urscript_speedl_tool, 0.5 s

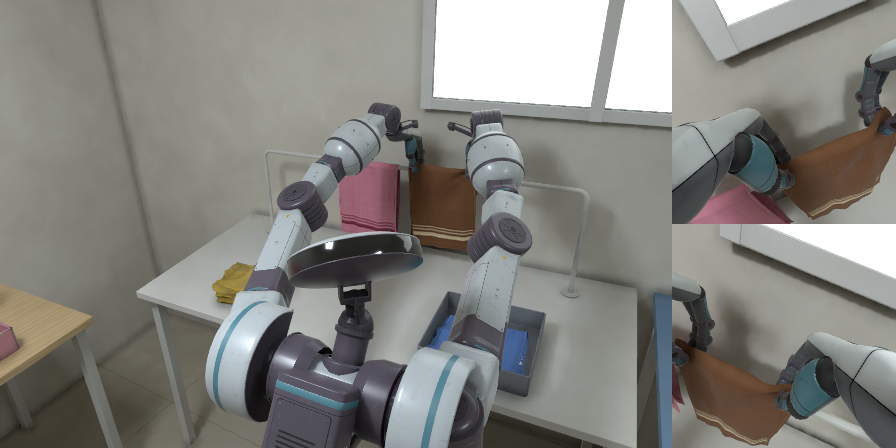R 420 626 1624, -15 97 17, 46 -8 89, 5, tips 22 46 153, 30 67 153, 4 74 159. L 255 632 1710, 22 97 -3, -46 7 -89, 13, tips 20 -41 155, 30 -73 154, 6 -75 157. Base. Camera 1816, -2 44 90, 100 4 0

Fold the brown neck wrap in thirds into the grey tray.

speedl(in_tool([0.000, 0.000, -0.005, 0.01, 0.01, 0.01]), a=5) # right
rq_move(255) # right
set_thumb([-0.001, -0.007, 0.002]) # right
set_index([0.001, 0.003, 0.003]) # right
set_middle([0.000, 0.002, 0.001]) # right
speedl(in_tool([0.001, 0.000, -0.004, 0.00, 0.00, 0.00]), a=5) # left
rq_move(255) # left
set_thumb([0.000, 0.009, 0.003]) # left
set_index([0.001, -0.004, 0.003]) # left
set_middle([-0.001, -0.004, 0.002]) # left
set_base([0.000, 0.000, 0.000])
